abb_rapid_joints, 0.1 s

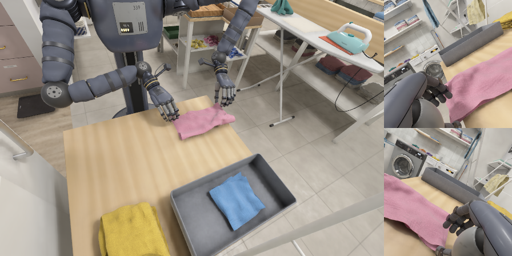R joints 51 21 -91 121 -12 -86 94, 457 54 830, 41 25 -88, 89 7 44, 32, tips 15 23 124, 21 70 125, 4 70 125, -12 70 122, -28 72 109. L joints -53 127 -6 130 135 55 -20, 457 294 830, 42 -23 -88, -89 7 -44, 41, tips 15 -18 125, 21 -75 125, 4 -75 125, -12 -74 122, -27 -77 110. Torso joints 628. Base. Camera 926 -160 1389, -52 36 -77, 44 89 12
T_ROB_R: MoveAbsJ [51.4,20.9,-90.5,121.4,-12.1,-86.5,93.5], vmax, fine, tool0;
T_ROB_R: g_MoveTo 32.0;
T_ROB_R: Set_thumb [15.2,23.2,124.2];
T_ROB_R: Set_index [21.0,70.4,124.9];
T_ROB_R: Set_middle [3.9,70.0,125.1];
T_ROB_R: Set_ring [-12.3,69.9,121.8];
T_ROB_R: Set_little [-27.6,71.6,109.0];
T_ROB_L: MoveAbsJ [-52.8,127.0,-6.3,129.7,135.3,54.7,-19.8], vmax, fine, tool0;
T_ROB_L: g_MoveTo 41.4;
T_ROB_L: Set_thumb [15.1,-18.4,124.6];
T_ROB_L: Set_index [20.8,-74.8,125.4];
T_ROB_L: Set_middle [3.9,-74.8,125.2];
T_ROB_L: Set_ring [-12.2,-74.2,121.8];
T_ROB_L: Set_little [-27.3,-76.6,109.6];
Set_torso [628.1];
Set_base [0.0,0.0,0.0];

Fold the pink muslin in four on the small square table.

T_ROB_R: MoveAbsJ [51.3,21.3,-90.9,122.3,-12.6,-86.7,93.2], vmax, fine, tool0;
T_ROB_R: g_MoveTo 30.1;
T_ROB_R: Set_thumb [14.9,23.8,124.1];
T_ROB_R: Set_index [20.8,69.2,125.0];
T_ROB_R: Set_middle [3.9,69.1,125.2];
T_ROB_R: Set_ring [-12.2,70.0,121.8];
T_ROB_R: Set_little [-27.4,72.3,108.9];
T_ROB_L: MoveAbsJ [-51.8,126.4,-7.6,130.2,134.4,54.6,-19.7], vmax, fine, tool0;
T_ROB_L: g_MoveTo 40.6;
T_ROB_L: Set_thumb [14.9,-19.1,124.8];
T_ROB_L: Set_index [20.8,-74.1,125.4];
T_ROB_L: Set_middle [3.9,-75.0,125.1];
T_ROB_L: Set_ring [-12.3,-75.0,121.7];
T_ROB_L: Set_little [-27.2,-77.0,109.5];
